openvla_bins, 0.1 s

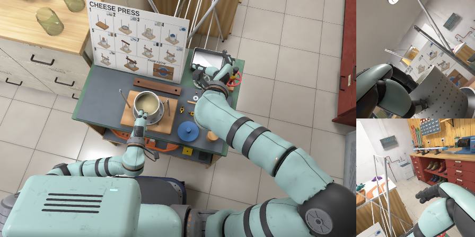R 90 -164 701, -40 -60 69, 90 -39 19, 81, tips 13 -10 103, 18 89 104, 3 90 105. L -131 -11 978, 2 -46 89, -8 88 46, 3, tips 13 -29 104, 18 -44 104, 4 -45 105. Base. Camera 1069, 0 -29 -96

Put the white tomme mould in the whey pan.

128 128 128 128 128 128 255 128 128 128 128 128 128 128 128 128 128 131 129 126 131 127 1 127 128 127 128 128 128 128 128 128 128 128 128
